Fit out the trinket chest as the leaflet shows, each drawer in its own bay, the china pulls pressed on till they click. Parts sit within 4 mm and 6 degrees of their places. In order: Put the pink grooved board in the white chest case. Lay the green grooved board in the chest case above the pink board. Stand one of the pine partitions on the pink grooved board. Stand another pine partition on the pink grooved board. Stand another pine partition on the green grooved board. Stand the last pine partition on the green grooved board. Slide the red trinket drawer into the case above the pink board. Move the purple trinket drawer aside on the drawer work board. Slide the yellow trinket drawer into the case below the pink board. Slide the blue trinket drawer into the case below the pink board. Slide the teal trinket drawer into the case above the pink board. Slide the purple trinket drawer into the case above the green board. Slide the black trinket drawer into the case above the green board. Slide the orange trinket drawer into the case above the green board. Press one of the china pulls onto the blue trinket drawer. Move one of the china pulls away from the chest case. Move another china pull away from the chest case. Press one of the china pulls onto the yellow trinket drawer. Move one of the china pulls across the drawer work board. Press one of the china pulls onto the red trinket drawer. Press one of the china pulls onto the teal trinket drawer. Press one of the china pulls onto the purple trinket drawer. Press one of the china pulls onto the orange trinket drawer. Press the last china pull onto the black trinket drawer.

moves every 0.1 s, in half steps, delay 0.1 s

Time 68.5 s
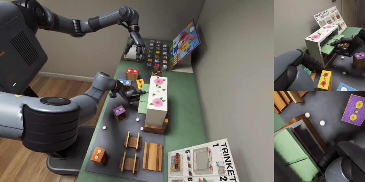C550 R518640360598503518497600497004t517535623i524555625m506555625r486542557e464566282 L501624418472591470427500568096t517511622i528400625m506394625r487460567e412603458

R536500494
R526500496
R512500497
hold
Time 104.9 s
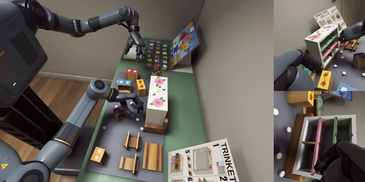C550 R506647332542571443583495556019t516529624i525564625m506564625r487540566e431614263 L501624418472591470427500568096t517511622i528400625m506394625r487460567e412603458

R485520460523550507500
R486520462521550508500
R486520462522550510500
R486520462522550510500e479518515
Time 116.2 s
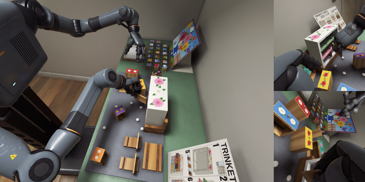C550 R506643362543588480550496587000t516538623i524555625m506555625r486543556e438610269 L501624418472591470427500568096t517511622i528400625m506394625r487460567e412603458

hold
hold
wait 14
R503500498498496501500
R508500498
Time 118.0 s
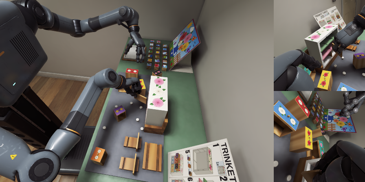C550 R507643362543588480549497587000t516538623i524555625m506555625r486543556e439610269 L501624418472591470427500568096t517511622i528400625m506394625r487460567e412603458

R511500498501498502500
R509500499501498502500
R504500500
R502502499
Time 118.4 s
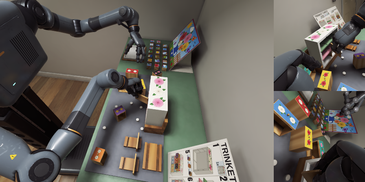C550 R509643362542588480547497588000t516538623i524555625m506555625r486543556e439609269 L501624418472591470427500568096t517511622i528400625m506394625r487460567e412603458

R500502500
R500500500502498503500
R500498496503486505500
R497496488502474503500
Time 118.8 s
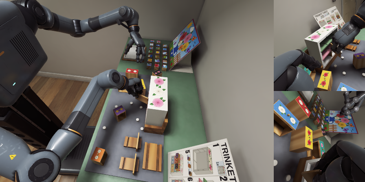C550 R508643362541589483544497590000t516538623i524555625m506554625r486543556e440608268 L501624418472591470427500568096t517511622i528400625m506394625r487460567e412603458

R496496482502468503500
R496496479502464503500
R498496478501466502500
R499496479500468500500
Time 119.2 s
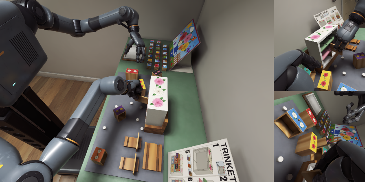C550 R508643358543590494520497598000t516538623i524555625m506554625r486543556e441601258 L501624418472591470427500568096t517511622i528400625m506394625r487460567e412603458

R499500484500474500500
R500500488501484502500t505526488i499484493m500487493
R500500493499492503500
hold
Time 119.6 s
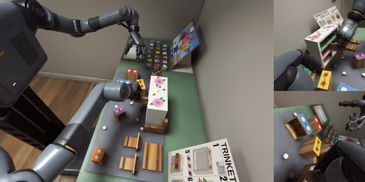C550 R508642355543590500506497600000t517538623i524555625m506554625r486543556e442596254 L501624418472591470427500568096t517511622i528400625m506394625r487460567e412603458

hold
hold
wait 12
R510500496
R520500497
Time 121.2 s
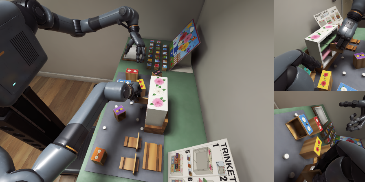C550 R508643355542591500506497600000t517539623i524555625m506554625r486543556e442596254 L501624418472591470427500568096t517511622i528400625m506394625r487460567e412603458

R528500497
R533500496
R531500497
R524500497
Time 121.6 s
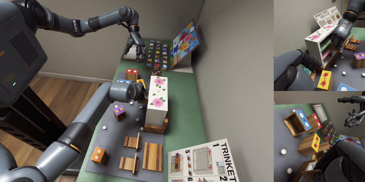C550 R514642354542591500506497600000t517539623i524555625m506554625r486543556e445594257 L501624418472591470427500568096t517511622i528400625m506394625r487460567e412603458

R512500497
hold
R500500500
hold
R500500500498500501500t503523490i499485493m500488493
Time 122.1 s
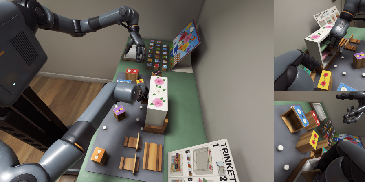C550 R517642354542591500506497600000t517538623i524555625m506554625r486543556e446593257 L501624418472591470427500568096t517511622i528400625m506394625r487460567e412603458

Rt501511496i499493497m500494497
Rt500499500i500501500m500501500
hold
Rt500499500i500502500m500502500
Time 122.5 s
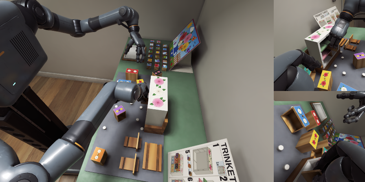C550 R517642354542591499506498600004t517536624i524557625m506556625r486543556e446593257 L501624418472591470427500568096t517511622i528400625m506394625r487460567e412603458

Rt500499500i500502500m500502500
Rt500497500i500504500m500504500
Rt500492500i501507500m500508500r500498504
Rt500494500r500497506
Rr500498508
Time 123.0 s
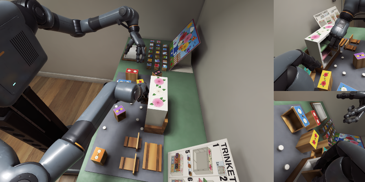C550 R517642354542591499506498600015t516531624i525563625m506562625r487542558e446593257 L501624418472591470427500568096t517511622i528400625m506394625r487460567e412603458

Ri500501500
Rr500500504
hold
R489500502
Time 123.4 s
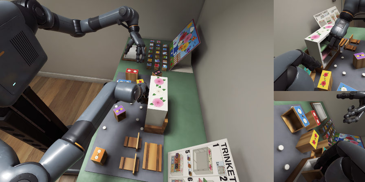C550 R517642354542591499506498600019t516529624i525565625m506565625r487540566e446593257 L501624418472591470427500568096t517511622i528400625m506394625r487460567e412603458

R473500502r500500501
R461504498500500493500
R456508494498500485500
R465510489496500479500
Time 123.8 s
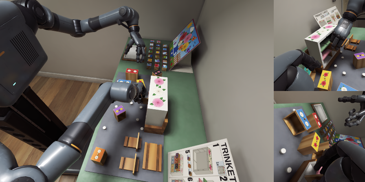C550 R511643354545589499506498600019t516529624i525565625m506565625r487540567e441597254 L501624418472591470427500568096t517511622i528400625m506394625r487460567e412603458

R482512483497500476500
R504512483497500480500
R522508486499498487500
R534502491
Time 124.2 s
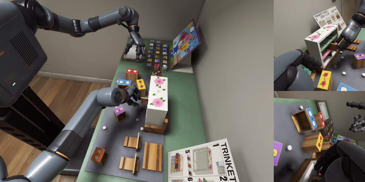C550 R509645351558581497506499600019t516529624i525565625m506565625r487540567e436601251 L501624418472591470427500568096t517511622i528400625m506394625r487460567e412603458

R540500492499500498500
R535500495
R526500496
R513500499
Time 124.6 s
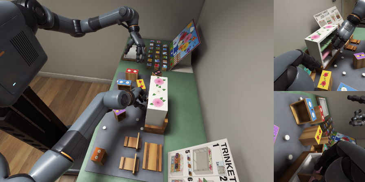C550 R517645349560580497505500600019t516529624i525565625m506565625r487540567e439599253 L501624418472591470427500568096t517511622i528400625m506394625r487460567e412603458

hold
R503498498
R500498500
hold
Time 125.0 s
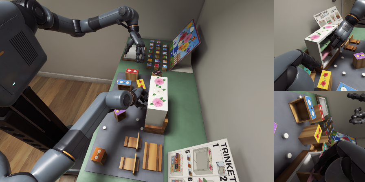C550 R517645349560580497505499600019t516529624i525565625m506564625r487540567e439598253 L500624418472591470427500568096t517511622i528400625m506394625r487460567e412603458

hold
hold
R500500500
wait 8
Rm500501500
hold
hold
hold
R483498496500504500500
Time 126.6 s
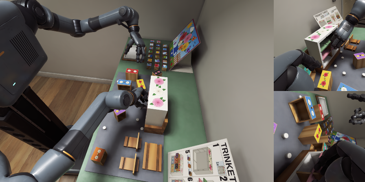C550 R517645349560580497505499600019t516529624i525565625m506565625r487540567e439599253 L501624418472591470427500568096t517511622i528400625m506394625r487460567e412603458

R466496490500512500500
R456496478503524501500m500499500
R452496464504534502500
R459496448505546504500
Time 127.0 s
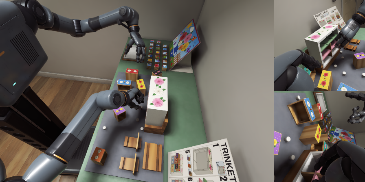C550 R508645344558581489522498598019t516529624i525565625m506565625r487540567e430605250 L501624418472591470427500568096t517511622i528400625m506394625r487460567e412603458

R468498437506556506500
R478502434506560506500e447534498
R484504432505560504500
R489506432505558504500
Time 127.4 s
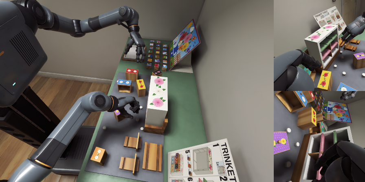C550 R502645327544585469565494576019t516529624i525565625m506564625r487540567e418613249 L501624418472591470427500568096t517511622i528400625m506394625r487460567e412603458

R494510429504560507500
R500514427504560507500
R504518427506558506500
R509520426505558504500
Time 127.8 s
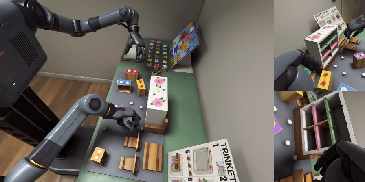C550 R501648313526588460589495545019t516529624i525565625m506564625r487540567e411618252 L501624418472591470427500568096t517511622i528400625m506394625r487460567e412603458

R515522425503560505500e498514520
R522526425504558507500
R526526428506554506500
R526524439505546504500
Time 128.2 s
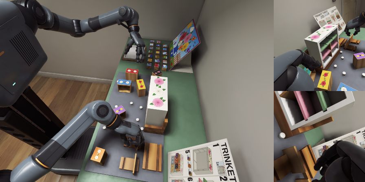C550 R504653297503590457600498503019t516529624i525565625m506564625r487540567e411621257 L501624418472591470427500568096t517511622i528400625m506394625r487460567e412603458

R523520453502534503500
R514512473501518502500
R505504492500506500500
hold
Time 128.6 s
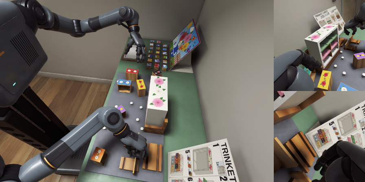C550 R507656290495591459599500486019t516529624i525565625m506564625r487540567e413622259 L501624418472591470427500568096t517511622i528400625m506394625r487460567e412603458

hold
hold
hold
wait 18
R498516501
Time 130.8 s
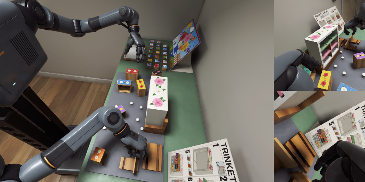C550 R507656290495591459599499486019t516529624i525565625m506564625r487540567e413622259 L501624418472591470427500568096t517511622i528400625m506394625r487460567e412603458

R498532501499500498500
R497542499
R500544500
R500536500
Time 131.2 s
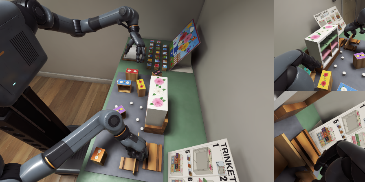C550 R507664290495591458599499486019t516529624i525565625m506564625r487540567e411623260 L501624418472591470427500568096t517511622i528400625m506394625r487460567e412603458

R500524500
R498512501
hold
hold
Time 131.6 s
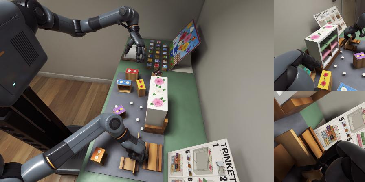C550 R507668290496591458599499486019t516529624i525565625m506564625r487540567e411623261 L501624418472591470427500568096t517511622i528400625m506394625r487460567e412603458

hold
Rt500501500i500498500m500499500
Rt500505500i499494500m500495500
hold
Rt500505500i499494500m500495500
Rt500504500i499494500m500495500
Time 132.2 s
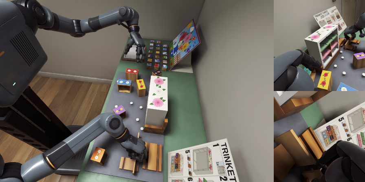C550 R507668290496591458599499486010t516533624i525559625m506560625r487540567e411623261 L501624418472591470427500568096t517511622i528400625m506394625r487460567e412603458

Rt500504500i499494500m500495500
Rt500505500i499494499m500495500
Rt501502500i500497499m500499500
Rt502513495i499492497m500495497r500500498
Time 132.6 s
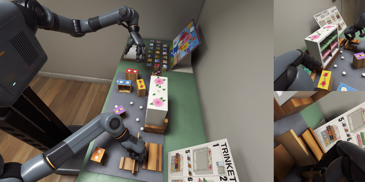C550 R507667290496591458599498486003t516535624i524555626m506555625r487540567e411623261 L501624418472591470427500568096t517511622i528400625m506394625r487460567e412603458

Rt503523490i499487494m500491494r500500497
Rt504528487i499484493m500488493r500500497
Rr500500497
Ri499484493m500488494r500500497
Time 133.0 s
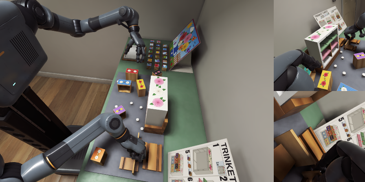C550 R507668290496591458599499486000t516538623i524554625m506554624r487540564e411623261 L501624418472591470427500568096t517511622i528400625m506394625r487460567e412603458

R500496500r500500497
R500490500r500500497
R500482500
R499476498r500501497e506494491
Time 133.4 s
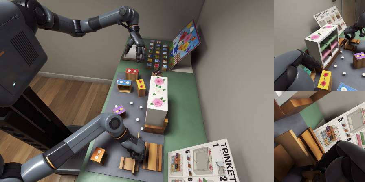C550 R507666290496591458599498486000t516538623i524554625m506554624r487540560e411623260 L501624418472591470427500568096t517511622i528400625m506394625r487460567e412603458

R500474500
R500476500
R500484500r500501499
hold
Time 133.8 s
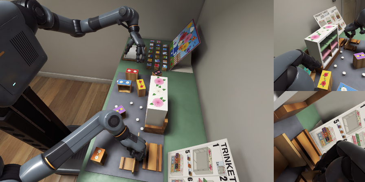C550 R507661290496591459599498486000t516538623i524554625m506554624r487541557e412622259 L501624418472591470427500568096t517511622i528400625m506394625r487460567e412603458

hold
hold
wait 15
R482488516500494500500
R460474534500488500500
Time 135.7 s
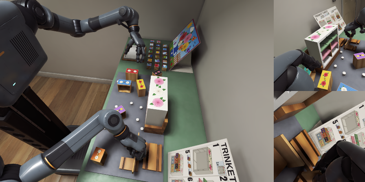C550 R506661291496591458599499487000t516538623i524554625m506554624r487542557e411623259 L501624418472591470427500568096t517511622i528400625m506394625r487460567e412603458

R442460555499482498500
R434454569497476499500
R436450579500470500500
R439450587500466500500e500502504
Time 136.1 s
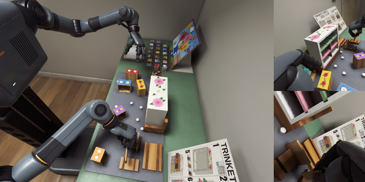C550 R494652303503590457600498503000t516538623i524554625m506554624r487542557e406624259 L500624418472591470427500568096t517511622i528400625m506394625r487460567e412603458

R447448594500464500500e515502512
R457450597500462500500e526502524
R467452603500460500500
R480454604498458501500
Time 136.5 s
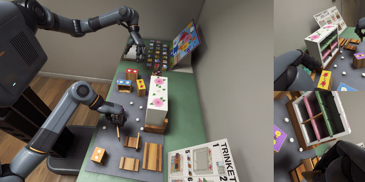C550 R484641324516590460595497531000t516538623i524554625m506554624r487542557e411624263 L501624418472591470427500568096t517511622i528400625m506394625r487460567e412603458

R493458607500456500500
R508464608500454500500
R526470604500454500500
R543476600502456499500e566474542
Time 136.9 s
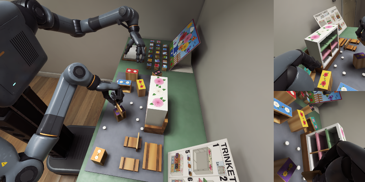C550 R484632348529589466580498561000t516538623i524554625m506554624r487542557e423623274 L501624418472591470427500568096t517511622i528400625m506394625r487460567e412603458

R559484588502460499500
R571492576502462499500
R572496556502470499500
R566500535502480499500
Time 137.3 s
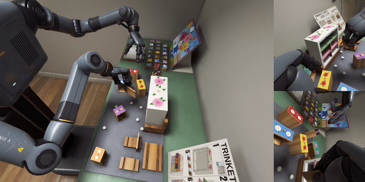C550 R497629367538589475558498581000t516538623i524554625m506554624r487542557e436616281 L501624418472591470427500568096t517511622i528400625m506394625r487460567e412603458

R554502516502490499500
R539502502
R520500497
hold
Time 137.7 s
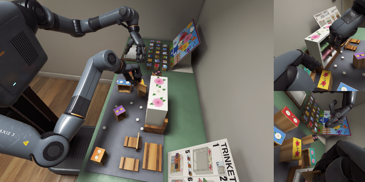C550 R507629371540589478553498585000t516538623i524554625m506554624r487542557e440613283 L501624418472591470427500568096t517511622i528400625m506394625r487460567e412603458

hold
hold
R502500499
hold
hold
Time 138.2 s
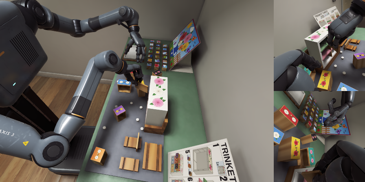C550 R508629370540589478553497585000t516538623i524554625m506554624r487542557e440613283 L501624418472591470427500568096t517511622i528400625m506394625r487460567e412603458

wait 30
R502500499502498499500
R505498497503498501500t503526489i499483493r500501499
R506498499
R506500499
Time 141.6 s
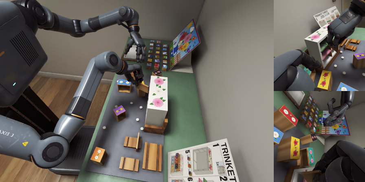C550 R508629370540589480552496585000t516538623i524554625m506555624r486543556e440613282 L501624418472591470427500568096t517511622i528400625m506394625r487460567e412603458

R504502500
R503502501
R501502502501500502500
R503500501502498503500
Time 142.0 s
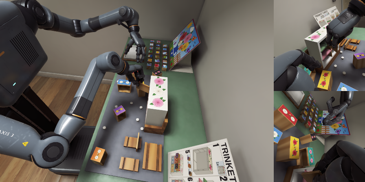C550 R509629370540590480552496585000t516538623i524554625m506555624r486543556e440613283 L501624418472591470427500568096t517511622i528400625m506394625r487460567e412603458

R499498494502486503500
R496496486502474503500
R496496482502466503500
R496496479501464502500
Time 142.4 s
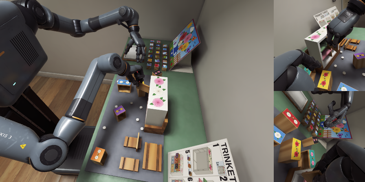C550 R509629369539591486540496591000t516538623i524554625m506554624r486543556e440611277 L501624418472591470427500568096t517511622i528400625m506394625r487460567e412603458

R498496478502464499500
R498498478502468499500
R500498481500476500500
R502500487500484500500
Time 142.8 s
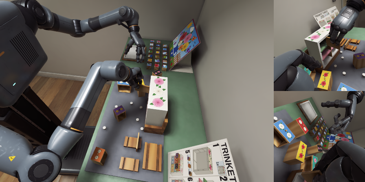C550 R508628364542591497517496598000t516538623i524554625m506554624r486543556e440608269 L501624418472591470427500568096t517511622i528400625m506394625r487460567e412603458

R499500494500492500500
hold
R500500500
hold
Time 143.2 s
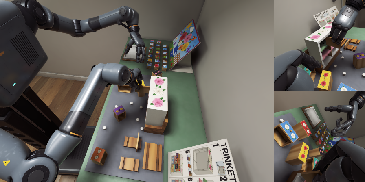C550 R508628363542591499511496599000t516538623i524554625m506554624r486543556e440608267 L501624418472591470427500568096t517511622i528400625m506394625r487460567e412603458

hold
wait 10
Rt505526488
hold
hold
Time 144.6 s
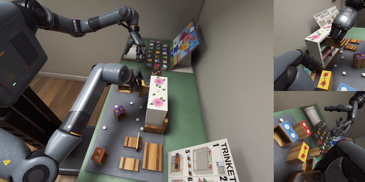C550 R508628363542591499512496599000t516538623i524554625m506554624r486543556e440608268 L501624418472591470427500568096t517511622i528400625m506394625r487460567e412603458

R502500499
R511500498
R520500497
R528500497501500502500
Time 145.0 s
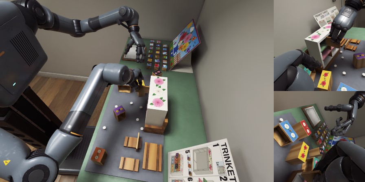C550 R510628363542591499512496599000t516538623i524554625m506554624r486543556e441607268 L501624418472591470427500568096t517511622i528400625m506394625r487460567e412603458

R534500493
R532498494
R526498496502500499500
R512500497
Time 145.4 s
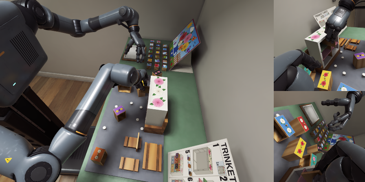C550 R517628362541591500512495599000t516538623i524554625m506554624r486543556e443605269 L501624418472591470427500568096t517511622i528400625m506394625r487460567e412603458

hold
hold
Rt503517493i499488495m500492496
Rt501504499i500497499m500498499
